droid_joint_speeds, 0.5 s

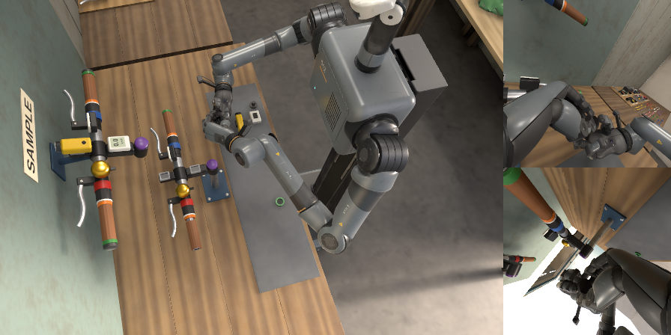R joints -13 40 -6 102 141 -71 78, 420 -162 1085, 15 65 74, 17 72 -67, 28, tips 16 23 124, 25 68 126, 6 67 125, -13 40 67. L joints 17 30 -55 122 24 -36 81, 426 -143 1104, -22 -86 -46, -97 24 0, 8, tips 17 -33 123, 24 -57 125, 6 -57 123, -14 -43 57. Torso joints 819. Base. Camera 521 539 2210, -13 -39 -91, -97 25 3

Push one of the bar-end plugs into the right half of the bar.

[0.00, 0.00, 0.00, 0.00, 0.00, 0.00, 0.00, 0.88, 0.002, 0.024, -0.003, -0.002, -0.016, -0.003, 0.000, -0.002, -0.003, 0.000, 0.000, -0.005, 0.00, 0.00, 0.00, 0.00, 0.00, 0.00, 0.00, 1.00, 0.000, 0.000, 0.000, 0.000, 0.000, 0.000, 0.000, 0.001, -0.002, 0.000, 0.000, 0.000, 0.000, 0.000, 0.000, 0.000]
